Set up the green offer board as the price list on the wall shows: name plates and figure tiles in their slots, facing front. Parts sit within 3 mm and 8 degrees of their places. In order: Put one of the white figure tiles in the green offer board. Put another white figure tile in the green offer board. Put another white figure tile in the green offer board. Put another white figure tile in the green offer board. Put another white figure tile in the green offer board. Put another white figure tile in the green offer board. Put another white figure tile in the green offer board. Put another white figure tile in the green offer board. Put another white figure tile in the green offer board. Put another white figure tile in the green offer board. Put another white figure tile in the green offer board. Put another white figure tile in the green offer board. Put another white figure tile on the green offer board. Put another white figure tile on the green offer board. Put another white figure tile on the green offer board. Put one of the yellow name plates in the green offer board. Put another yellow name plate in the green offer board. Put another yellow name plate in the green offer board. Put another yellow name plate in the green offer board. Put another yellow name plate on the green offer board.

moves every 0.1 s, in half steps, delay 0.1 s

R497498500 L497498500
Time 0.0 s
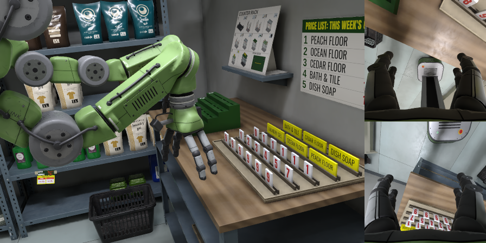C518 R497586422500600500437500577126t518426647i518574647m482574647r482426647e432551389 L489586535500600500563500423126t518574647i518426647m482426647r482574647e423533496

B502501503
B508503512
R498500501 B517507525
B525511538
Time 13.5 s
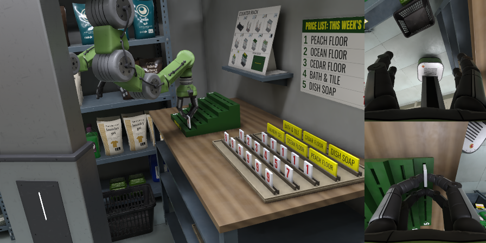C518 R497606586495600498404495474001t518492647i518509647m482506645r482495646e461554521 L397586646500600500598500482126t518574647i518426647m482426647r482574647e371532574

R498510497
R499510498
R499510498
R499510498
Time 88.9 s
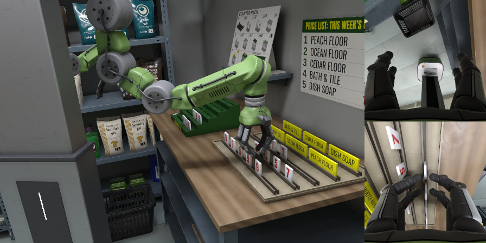C518 R550604470500600501403500477017t518484647i518516647m482516647r482484646e477558488 L397586646500600500598500482126t518574647i518426647m482426647r482574647e371534574

hold
hold
hold
R499506498
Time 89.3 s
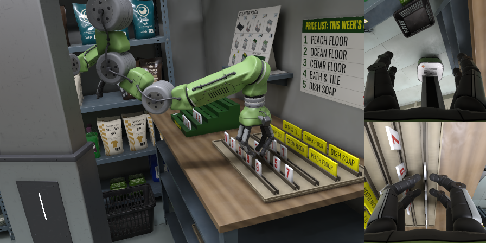C518 R550604470500600500403500477017t518484647i518516647m482516647r482484646e476558488 L397586646500600500598500482126t518574647i518426647m482426647r482574647e371534574

R497516500498500501500
R497528500
R496534498t500503500i500496500m500497500r500502500
R496526498t500505500i500494500m500494500r500505500
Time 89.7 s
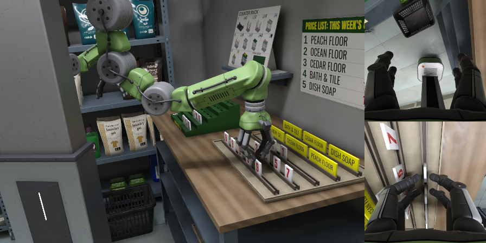C518 R550610471499600500403499477016t518484647i518516647m482516647r482484646e476559488 L397586646500600500598500482126t518574647i518426647m482426647r482574647e371534574

R498516497t500505500
R499508498t500505500i500494500m500494500r500505500
Rt500505500i500494500m500494500r500505500
Rt500505500i500494500m500494500r500505500
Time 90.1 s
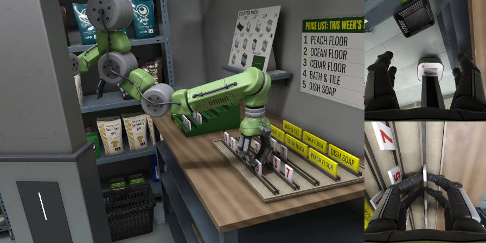C518 R550612470500600499403499477004t518490647i518510647m482509647r482489647e476560488 L397586646500600500598500482126t518574647i518426647m482426647r482574647e371534574

Rt500500499i500499499m500495500r500505500
R497500500t500499499r500505500
Rt500505498i500491496m500495497r500505498
Rt500510497i500486495m500489494r500510495
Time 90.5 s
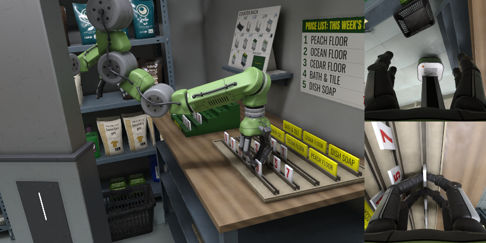C518 R550612471500600499403499477002t518490647i518509647m482506647r482493647e476560488 L397586646500600500598500482126t518574647i518426647m482426647r482574647e371534574

R499496498t500513495i500482492m500484491r500514492
R498488497
R496480498m500486493
R497466500
R497458500
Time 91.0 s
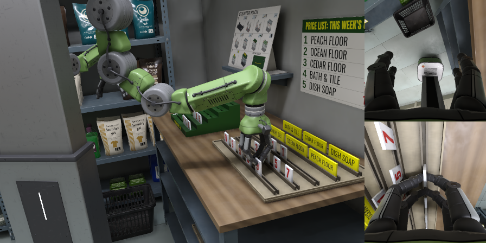C518 R550609470500600499403500477001t518491647i518508647m482505646r482494646e476559488 L397586646500600500598500482126t518574647i518426647m482426647r482574647e371534574

R499470498
hold
hold
hold
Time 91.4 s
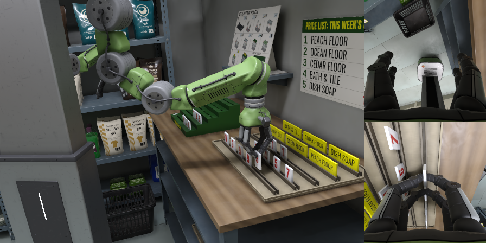C518 R550605471500600499403500477001t518491647i518508647m482505646r482494646e476558488 L397586646500600500598500482126t518574647i518426647m482426647r482574647e371534574

hold
hold
R495476504
R493456515
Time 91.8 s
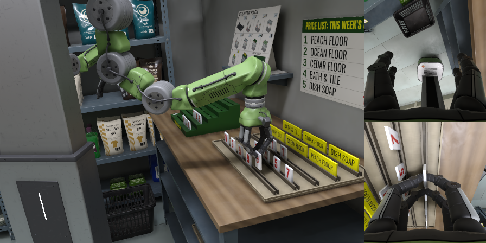C518 R550603471500600500403500477001t518491647i518508647m482505646r482494646e476557488 L397586646500600500598500482126t518574647i518426647m482426647r482574647e371534574

R488448538500498500500
R481452566
R479466587e476482528 Le501500502
R476484596
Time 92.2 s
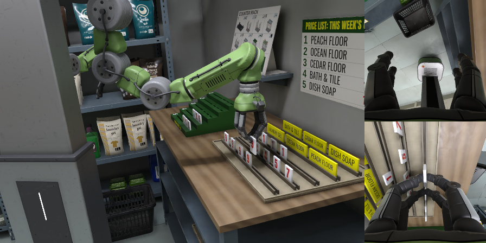C518 R547594484500600499403500477001t518491647i518508647m482505646r482494646e473554492 L397586646500600500598500482126t518574647i518426647m482426647r482574647e371534574

R476494599
R476496599
R477496601
R476498599
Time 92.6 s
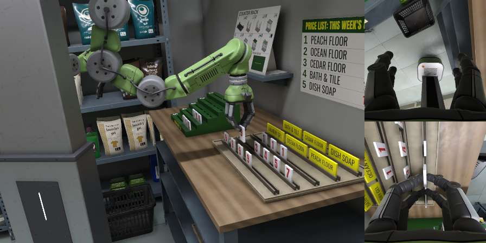C518 R542593506500600499403500477001t518491647i518508647m482505646r482494646e469554498 L397586646500600500598500482126t518574647i518426647m482426647r482574647e371534574

R475496602502498499500
R475496602
R474496600
R474496600
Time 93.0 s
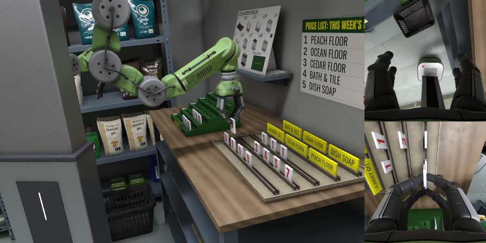C518 R537592528501600499403500476001t518491647i518508647m482505646r482494646e468555503 L397586646500600500598500482126t518574647i518426647m482426647r482574647e371534574

R476496599501498502500
R477496601
R476496599
R476494599
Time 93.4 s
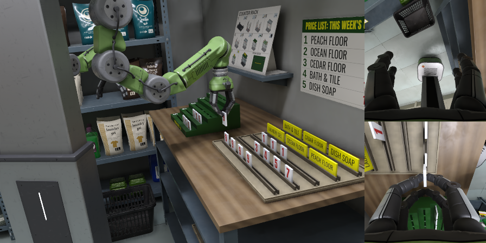C518 R532592550500600498403499475001t518491647i518508647m482505646r482494646e471554511 L397586646500600500598500482126t518574647i518426647m482426647r482574647e371534574

R476494599
R475496602
R474496600
R476494599
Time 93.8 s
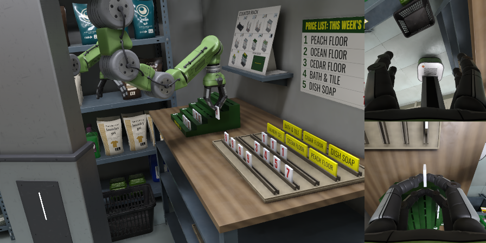C518 R527592572500600498403499475001t518491647i518508647m482505646r482494646e474553522 L397586646500600500598500482126t518574647i518426647m482426647r482574647e371534574

R478494592502498499500
R478496585
R483502562
R489506540
